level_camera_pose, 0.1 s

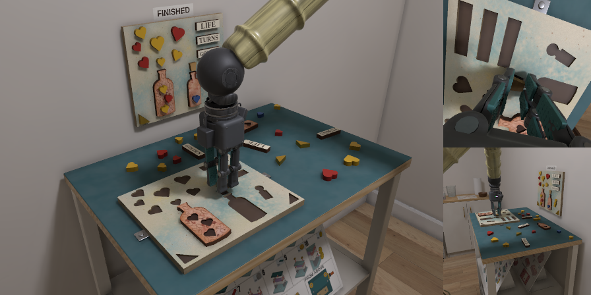R -6 428 656, 0 100 1, 62 0 -78, 21. Base. Camera 477, -1 47 88, 100 2 0
R498607414500600501562500422021 B500500500

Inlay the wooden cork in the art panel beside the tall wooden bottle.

R498608414500600501562501422011
